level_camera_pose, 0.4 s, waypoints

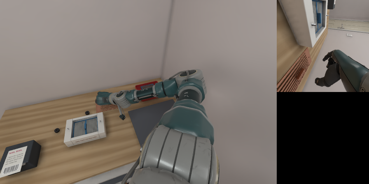R -217 591 553, -23 57 79, -97 -2 -26, 44, tips 15 7 125, 15 87 125, 7 44 74, -10 40 66, -21 39 59. Base. Head -64 44. Camera 692, 0 69 72, 100 0 0
R446648388477557579403498474044t500500500i500500500m500500500r500500500l500500500 B500500500 E500500

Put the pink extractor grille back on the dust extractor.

R451658398478557579404500473044l500500499
